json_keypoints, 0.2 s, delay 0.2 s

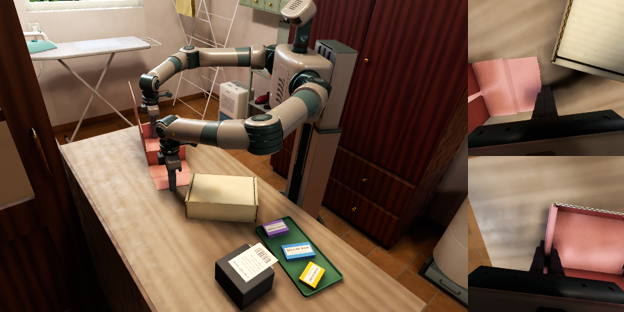R 692 -69 15, 0 0 -100, -16 99 0, 9. L 627 330 13, 0 -3 -100, -17 99 -3, 0. Base. Camera 635 1255 767, -21 -81 -55, -98 21 6
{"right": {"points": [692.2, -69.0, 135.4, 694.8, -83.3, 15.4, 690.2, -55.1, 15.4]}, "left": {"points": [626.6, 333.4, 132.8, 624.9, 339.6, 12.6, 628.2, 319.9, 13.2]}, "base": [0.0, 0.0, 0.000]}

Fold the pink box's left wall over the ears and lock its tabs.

{"right": {"points": [691.1, -66.1, 131.6, 692.9, -78.3, 11.6, 688.9, -53.8, 11.6]}, "left": {"points": [621.3, 365.0, 148.5, 626.4, 326.3, 34.6, 629.5, 307.9, 42.8]}, "base": [0.1, 0.0, 0.000]}
